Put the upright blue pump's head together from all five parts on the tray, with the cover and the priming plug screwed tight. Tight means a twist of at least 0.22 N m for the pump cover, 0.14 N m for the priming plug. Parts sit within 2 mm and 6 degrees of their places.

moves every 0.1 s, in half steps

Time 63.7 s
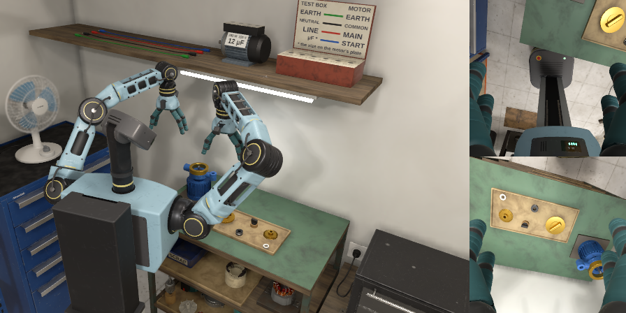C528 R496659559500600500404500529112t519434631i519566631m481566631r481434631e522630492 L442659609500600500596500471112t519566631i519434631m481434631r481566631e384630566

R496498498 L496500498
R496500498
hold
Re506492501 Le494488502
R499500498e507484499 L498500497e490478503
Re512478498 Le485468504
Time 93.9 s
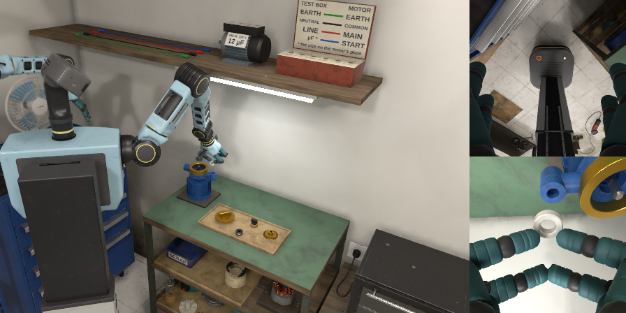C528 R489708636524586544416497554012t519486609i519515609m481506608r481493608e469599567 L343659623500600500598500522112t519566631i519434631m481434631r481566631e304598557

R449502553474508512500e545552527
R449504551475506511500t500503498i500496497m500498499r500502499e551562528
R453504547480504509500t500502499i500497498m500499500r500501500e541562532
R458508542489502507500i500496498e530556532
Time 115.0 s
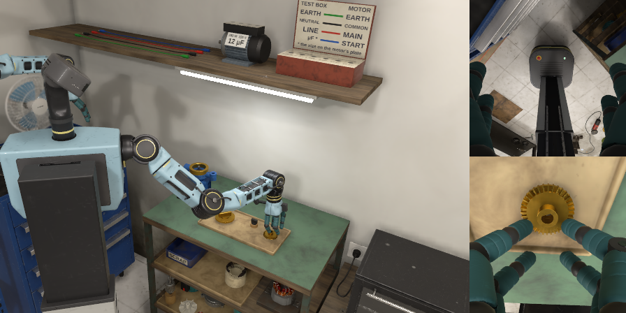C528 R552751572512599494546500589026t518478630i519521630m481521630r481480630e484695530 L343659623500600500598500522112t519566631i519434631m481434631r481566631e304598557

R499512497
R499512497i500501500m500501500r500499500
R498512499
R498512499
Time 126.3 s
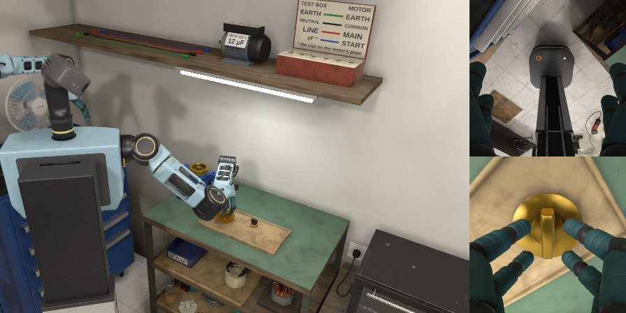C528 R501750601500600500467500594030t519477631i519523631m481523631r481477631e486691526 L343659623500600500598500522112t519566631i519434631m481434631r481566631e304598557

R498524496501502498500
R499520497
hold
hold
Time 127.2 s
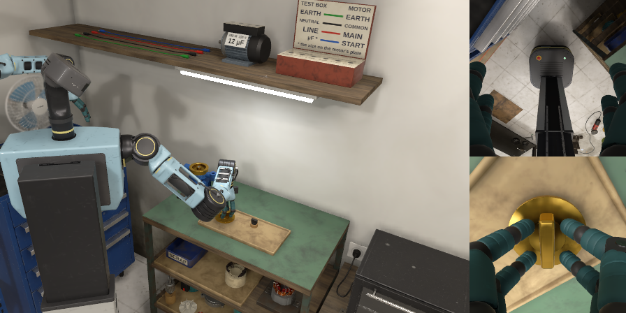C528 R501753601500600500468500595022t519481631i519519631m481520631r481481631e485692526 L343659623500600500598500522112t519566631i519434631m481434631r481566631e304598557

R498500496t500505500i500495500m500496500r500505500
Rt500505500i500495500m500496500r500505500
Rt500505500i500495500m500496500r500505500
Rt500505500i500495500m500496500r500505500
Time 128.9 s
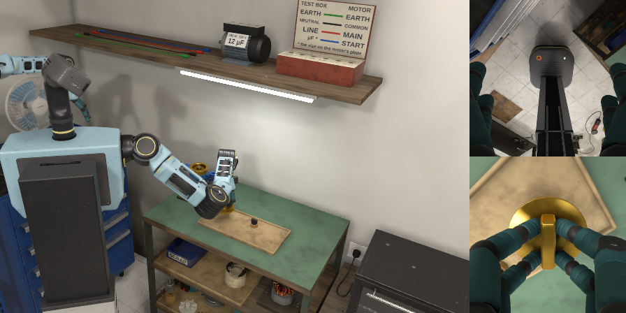C528 R500739602500600500460500592009t519488631i519513631m481514631r481487631e487690526 L343659623500600500598500522112t519566631i519434631m481434631r481566631e304598557

R480378525500410500500
R476376532500384500500
R469382544500366500500
R460390555500358500500
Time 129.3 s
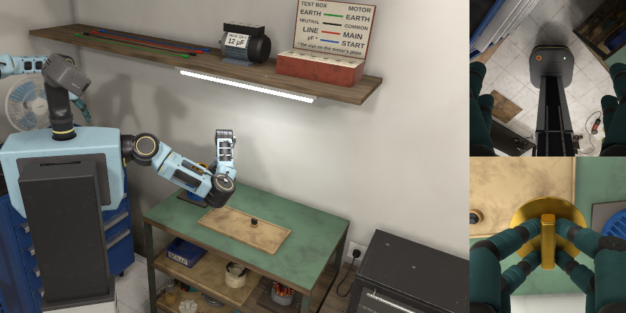C528 R497723607500600501419500558009t519488631i519513631m481514631r481487631e493682531 L343659623500600500598500522112t519566631i519434631m481434631r481566631e304598557

R448406571500356500500
R439426582500354500500e531416591
R432450594500356500500e525404599
R429472599502356501500e514394604
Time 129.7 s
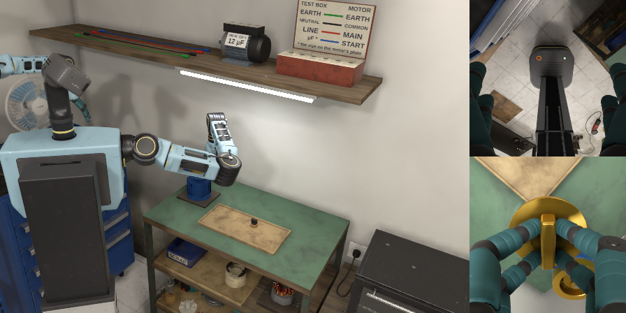C528 R487710622500600500404500471009t519488630i519513631m481514631r481487631e498669545 L343659623500600500598500522112t519566631i519434631m481434631r481566631e304598557

R428488601502356501500
R430496598502356501500
R438498588502360501500
R444498578503370502500
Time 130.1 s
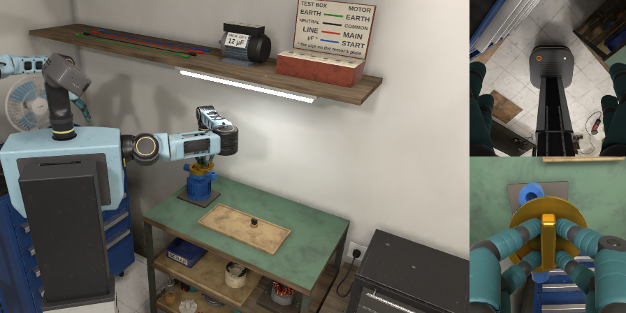C528 R476710638500600498455498411009t519489630i519513631m481514631r481487631e497650563 L343659624500600500598500522112t519566631i519434631m481434631r481566631e304598557

R456498562504396500500
R465496547504424500500
R478496529504456500500
R487496513
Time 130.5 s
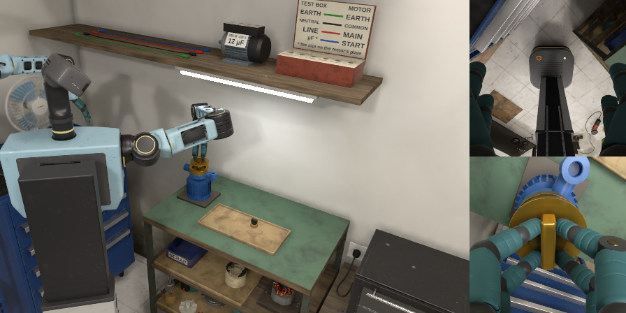C528 R471711646500600499494499400009t519489630i519513631m481514631r481487631e492640573 L343659624500600500598500522112t519566631i519434631m481434631r481566631e304598557

R493496503502492501500
hold
hold
hold
R498496496
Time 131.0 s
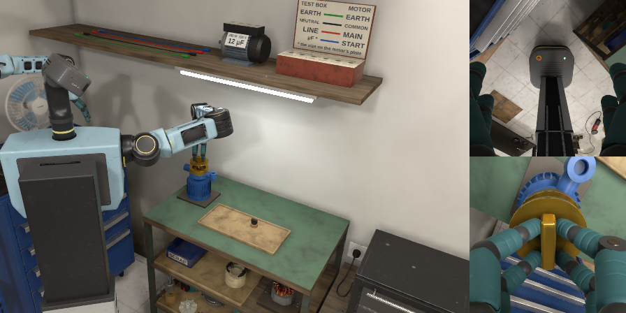C528 R470711647499600500497500400009t519489630i519513631m481514631r481487631e491639574 L343659623500600500598500522112t519566631i519434631m481434631r481566631e304598557

R498500496501500498500
R499504495
R497506493
R497506493501500498500
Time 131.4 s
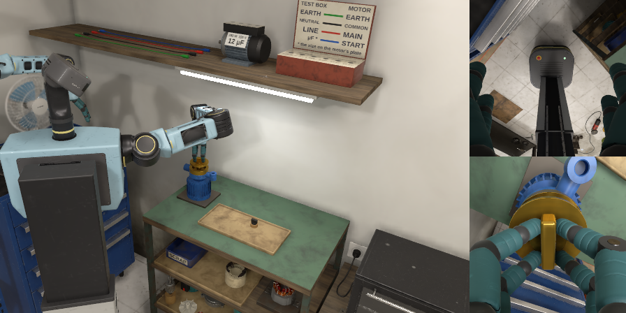C528 R470712646500600500497500400009t519489630i519513631m481514631r481487631e491640574 L343659623500600500598500522112t519566631i519434631m481434631r481566631e304598557

R496508495
R498508496
R498508496
R498508496
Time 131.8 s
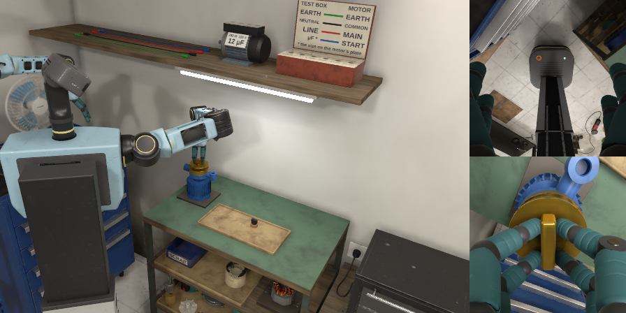C528 R470714646500600500497500400009t519489630i519513631m481514631r481487631e491640574 L343659623500600500598500522112t519566631i519434631m481434631r481566631e304598557

R498506496
R499506497
R499506497
R499504497
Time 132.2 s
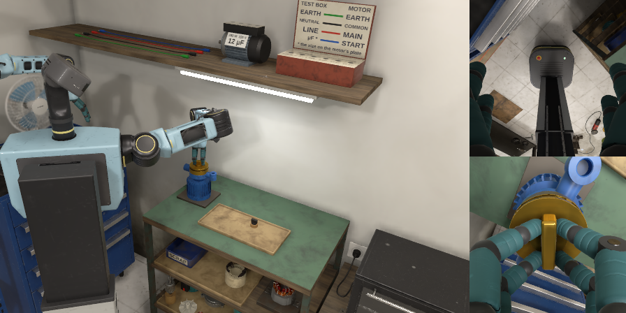C528 R470716646500600500497500400008t519489630i519513631m481512631r481489631e491640575 L343659623500600500598500522112t519566631i519434631m481434631r481566631e304598557

hold
hold
R499496497
hold
hold
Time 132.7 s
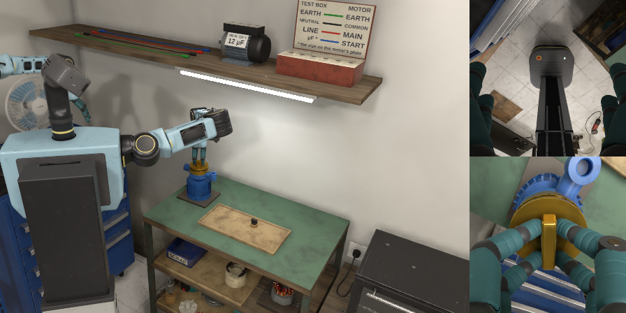C528 R470716646500600500497500400008t519489630i519513631m481512631r481489631e491640575 L343659623500600500598500522112t519566631i519434631m481434631r481566631e304598557

hold
hold
hold
R498496496501526498500
R498496496501556498500
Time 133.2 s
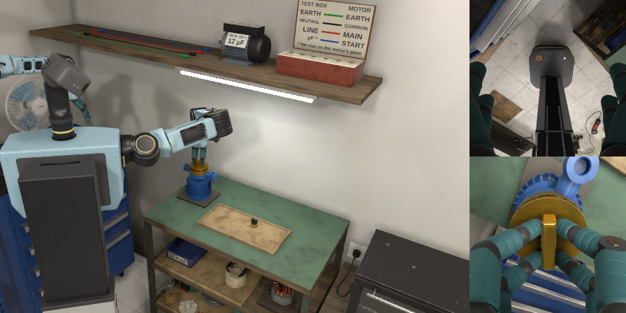C528 R470716646500600500494500400008t519489630i519513631m481512631r481489631e491640575 L343659623500600500598500522112t519566631i519434631m481434631r481566631e304598557

R498496496503594499500m500472484r500529483
R499496495503624499500
R499496495503642499500
R499496495500650500500
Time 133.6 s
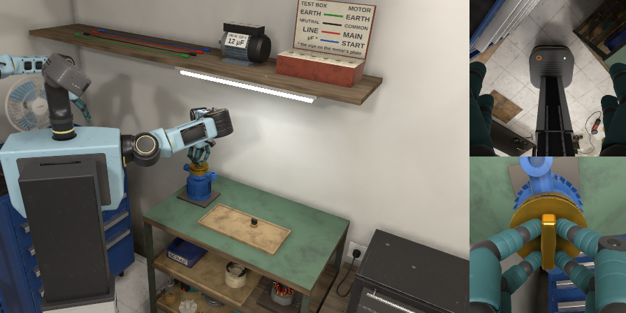C528 R470716646500600500438500422008t519489630i519513631m481512631r481489631e491639575 L343659623500600500598500522112t519566631i519434631m481434631r481566631e304598557

R499496495500652500500
R497496493500654500500
R496496495501654498500
R496496495500654500500
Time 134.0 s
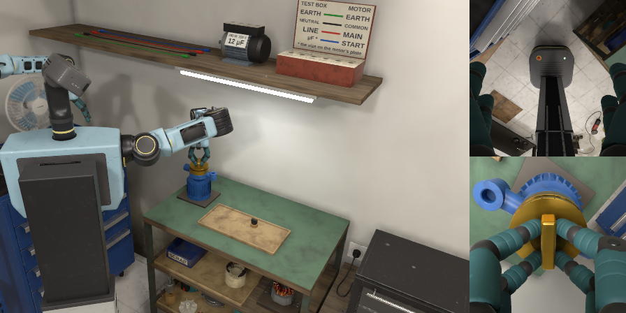C528 R470716646500600501400500507008t519489630i519513631m481512631r481489631e491638575 L343659623500600500598500522112t519566631i519434631m481434631r481566631e304598557

R496496495500654500500e497498505
R496496495500654500500
R496496495500654500500
R495496497500654500500
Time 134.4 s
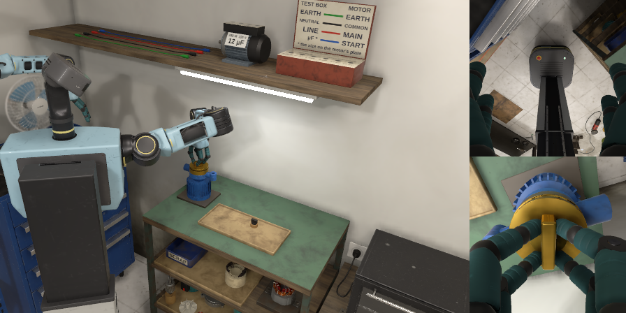C528 R470716646500600501433499574008t519489630i519513631m481512631r481489631e491638575 L343659623500600500598500522112t519566631i519434631m481434631r481566631e304598557

R495496497500654500500
R495496497500654500500
R495496497500654500500
R495496497500652500500
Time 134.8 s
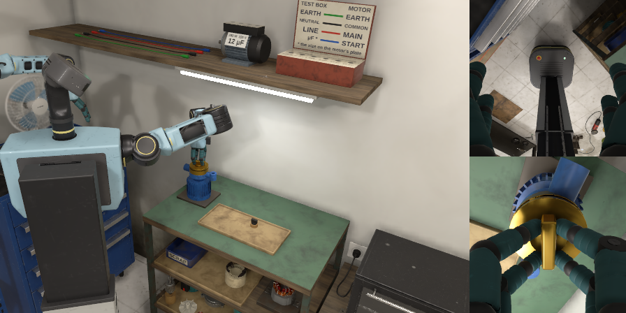C528 R470716646501600501524499597008t519489630i519513631m481512631r481489631e490636575 L343659623500600500598500522112t519566631i519434631m481434631r481566631e304598557

R497496498502652501500
R496496500502654501500
R496496500502654501500
R496496500502654501500
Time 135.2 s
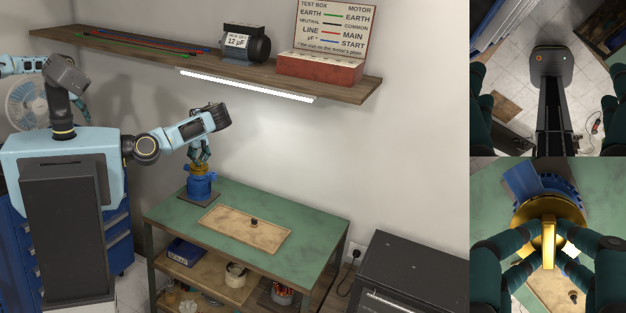C528 R470716646501600501584499555008t519489630i519513631m481512631r481489631e489634576 L343659623500600500598500522112t519566631i519434631m481434631r481566631e304598557

R498496499502654501500
R498496499502654501500
R498496499502654501500
R498496499502650501500
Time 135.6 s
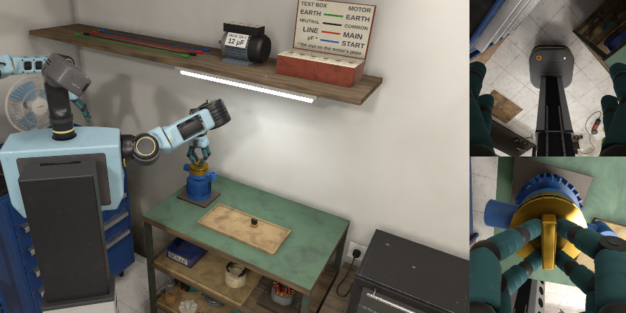C528 R470716646500600500596500472008t519489630i519513631m481513631r481489631e487632577 L343659623500600500598500522112t519566631i519434631m481434631r481566631e304598557

R498496499502632501500
R498496499503608499500
R498496499501570498500
hold
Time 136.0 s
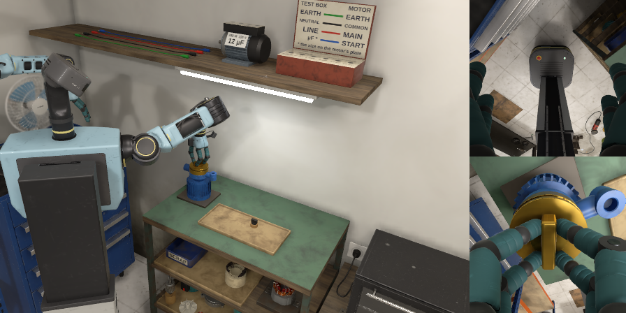C528 R470716646501600500557500418008t519489630i519513631m481513631r481489631e486630578 L343659623500600500598500522112t519566631i519434631m481434631r481566631e304598557

hold
hold
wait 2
R497498498t500510495i500483492m500485493r500516492
Rt500501500i500501500m500501500r500501500
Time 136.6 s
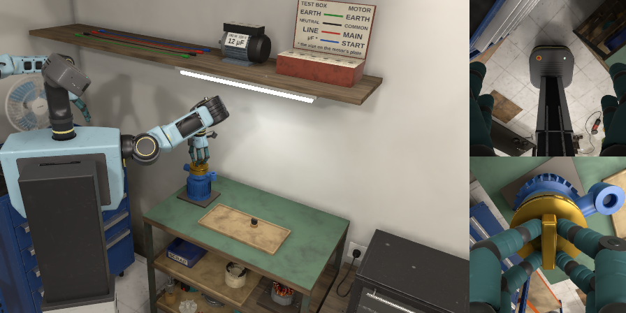C528 R470716646501600500554500416009t519489630i519514631m481513631r481489631e486629578 L343659623500600500598500522112t519566631i519434631m481434631r481566631e304598557

Rt500498500i500502500m500502500r500498500
R499498497t500496500i500503500m500503500r500496500
Rt500489500i500509500m500509500r500489500
Rt500488500i500511499m500511499r500488500
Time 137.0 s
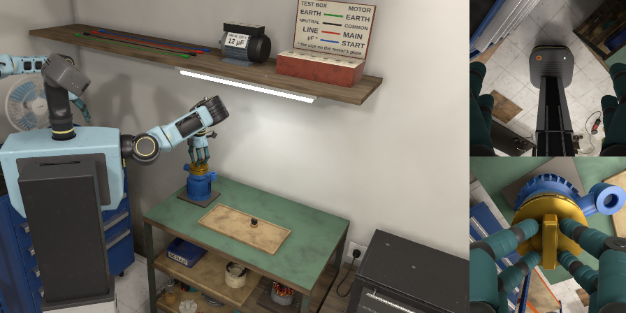C528 R470716646501600500554500416023t519481631i519521632m481520631r481482631e486629578 L342659623500600500598500522112t519566631i519434631m481434631r481566631e304598557

Ri500507499m500508500r500491500
Rt500496500m500503500
hold
Ri500499500
R498492496
R498482496
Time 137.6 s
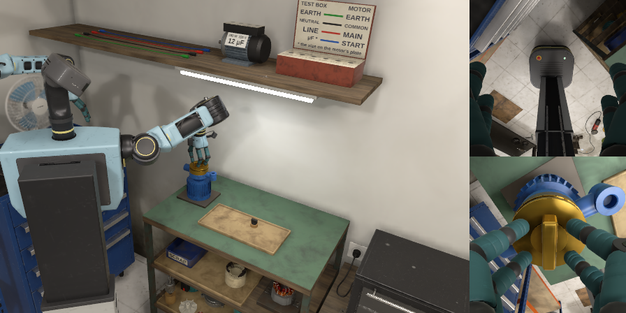C528 R470716646501600500555500416034t519475631i519525631m481525631r481475631e486629578 L343659623500600500598500522112t519566631i519434631m481434631r481566631e304598557

R498472496500486500500
R498468496500462500500
R498472496500428500500
R498482496500394500500
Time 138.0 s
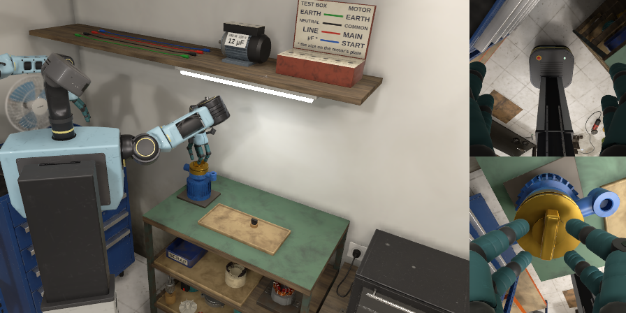C528 R470712646501600500568500427033t519475631i519525631m481525631r481475631e487629576 L343659623500600500598500522112t519566631i519434631m481434631r481566631e304598557

R497490498500372500500
R498496496500358500500
R498498496500354500500
R496498495500352500500
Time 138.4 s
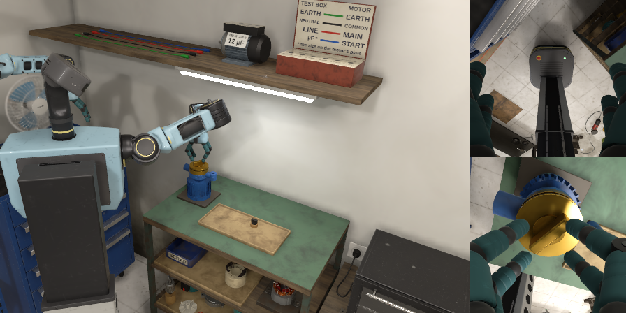C528 R469711646501600501600500494033t519475631i519525631m481525631r481475631e489632575 L343659623500600500598500522112t519566631i519434631m481434631r481566631e304598557

R496498495500352500500
R497498493500352500500
R499498495500352500500
R499498495498350499500
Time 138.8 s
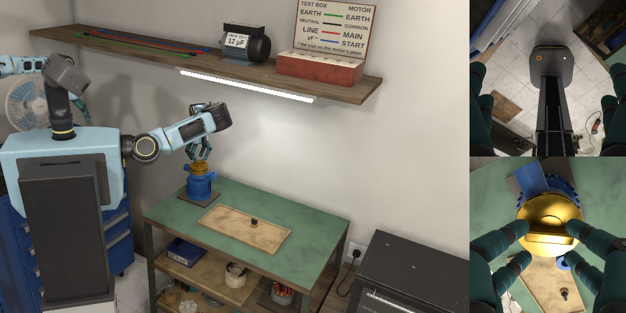C528 R469711646500600501572499570033t519475631i519525631m481525631r481475631e490634574 L343659623500600500598500522112t519566631i519434631m481434631r481566631e304598557

R500498496498350499500
R500498496500352500500
R500498496500352500500
R499498495500352500500
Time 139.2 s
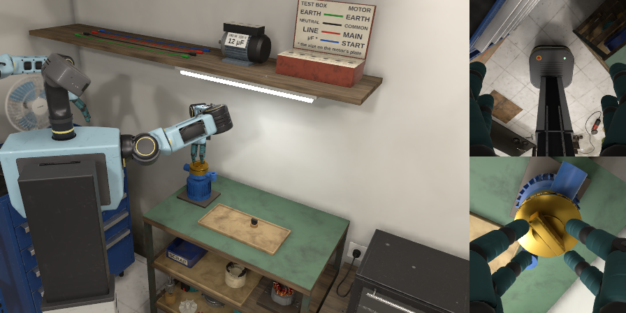C528 R469711646500600501496499600033t519475631i519525631m481525631r481475631e490636574 L343659623500600500598500522112t519566631i519434631m481434631r481566631e304598557

R500498496500350500500
R500498496500350500500
R501498498500352500500
R499498497501352498500
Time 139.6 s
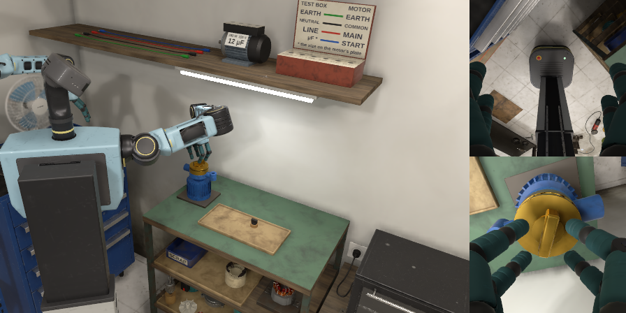C528 R470711646500600501423499563033t519475631i519525631m481525631r481475631e491637574 L343659623500600500598500522112t519566631i519434631m481434631r481566631e304598557

R499498497501352498500
R499498497501350498500
R499498497498352499500
R501498498498352499500
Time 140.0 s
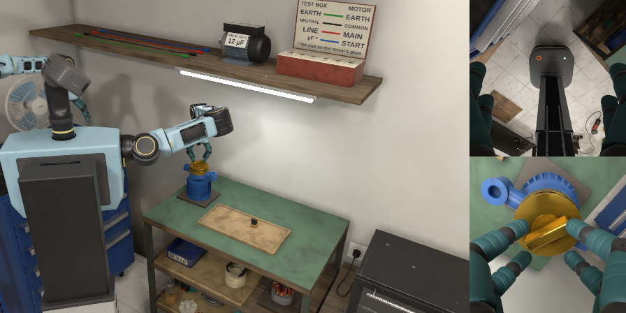C528 R470711646500600501400500495033t519475631i519525631m481525631r481475631e491637574 L343659623500600500598500522112t519566631i519434631m481434631r481566631e304598557

R498498499498352499500
R498498499500350500500
R498498499501350498500
R498502499501352498500
